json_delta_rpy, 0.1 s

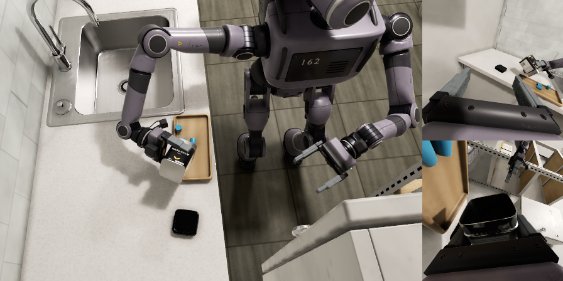R 399 -481 103, 58 81 -4, -37 31 88, 78. L 510 -126 165, 42 -90 -11, -90 -42 6, 94. Camera 799 -415 1063, -43 2 -90, 10 99 -2

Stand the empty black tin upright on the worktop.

{"right": {"position": {"x": 3.9, "y": -8.2, "z": 6.8}, "rotation": {"roll": 5.5, "pitch": 3.7, "yaw": -1.8}, "grip": 0.72}}
